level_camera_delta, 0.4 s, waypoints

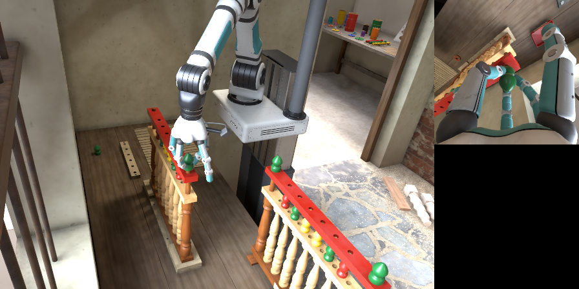R -39 580 841, -1 100 0, -92 -1 -39, 20, tips 0 -16 146, 89 -29 145, 11 16 146, -11 15 146, -99 -32 140. Base. Camera 1004, 4 52 85, 100 -7 0

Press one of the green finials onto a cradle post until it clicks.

R500510500500500500485t500528479i501500499m481475478r519478480l499500500 B500500500
